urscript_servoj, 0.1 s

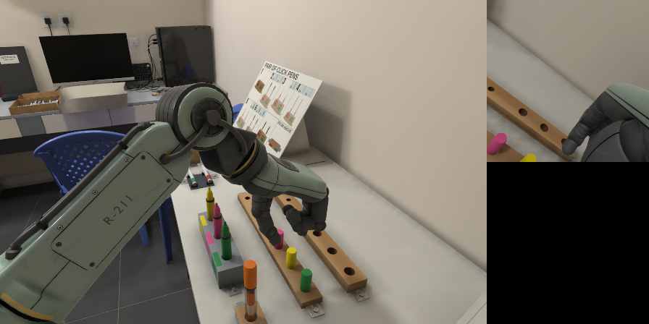R joints -47 8 113 -16 -83 21, 476 370 124, 6 3 -100, 92 39 7, 16, tips 19 32 148, 21 81 150, 8 52 89, -13 48 79. Torso joints 685. Camera 435 -18 450, -7 89 -45, 100 7 -2
servoj([-0.8237, 0.1376, 1.9720, -0.2737, -1.4428, 0.3627])
rq_move(220)
set_thumb([0.019, 0.032, 0.148])
set_index([0.021, 0.081, 0.150])
set_middle([0.008, 0.052, 0.089])
set_ring([-0.013, 0.048, 0.079])
set_torso([0.685])

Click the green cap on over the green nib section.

servoj([-0.7603, 0.1249, 1.8999, -0.2432, -1.3399, 0.3313])
set_ring([-0.013, 0.049, 0.079])
